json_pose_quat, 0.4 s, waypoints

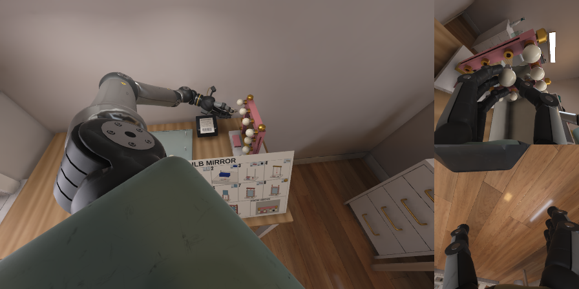R 92 -351 411, 0 -12 -99, 100 4 -1, 126, tips 0 -79 143, 23 77 145, 0 78 144, -23 78 145. L 559 483 970, 54 -80 -25, -26 -45 86, 23, tips 0 21 144, 23 -15 146, 0 -20 147, -23 -1 144. Base. Head 49 53. Camera 102 57 1527, 40 45 -80, 75 -66 0
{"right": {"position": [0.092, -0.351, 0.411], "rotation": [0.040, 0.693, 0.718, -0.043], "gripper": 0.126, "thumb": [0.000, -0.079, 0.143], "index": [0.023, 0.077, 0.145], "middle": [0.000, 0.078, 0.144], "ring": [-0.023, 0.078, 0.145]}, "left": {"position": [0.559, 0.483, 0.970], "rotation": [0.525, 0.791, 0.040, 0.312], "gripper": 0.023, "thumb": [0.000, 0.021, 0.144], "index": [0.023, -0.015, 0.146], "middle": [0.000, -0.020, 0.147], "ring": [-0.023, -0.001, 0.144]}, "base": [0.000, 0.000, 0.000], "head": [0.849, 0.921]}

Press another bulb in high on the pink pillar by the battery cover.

{"right": {"thumb": [0.000, -0.080, 0.143]}, "left": {"position": [0.567, 0.479, 0.969], "rotation": [0.528, 0.788, 0.040, 0.314], "gripper": 0.008, "thumb": [0.000, 0.013, 0.141], "index": [0.023, -0.009, 0.144], "middle": [0.000, -0.010, 0.144]}, "head": [0.847, 0.921]}
